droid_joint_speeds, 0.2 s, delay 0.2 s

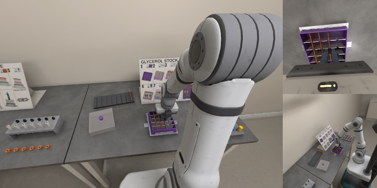R joints 7 10 136 0 34 -6, 401 -42 848, -1 0 -100, -1 -100 0, 10. Torso joints 402. Base. Camera 6 140 1439, 73 -9 -68, -12 -99 0

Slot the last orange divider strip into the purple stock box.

[-0.02, -0.09, -0.04, 0.00, 0.13, 0.01, 0.87, 0.001, 0.000, 0.000, 0.00]
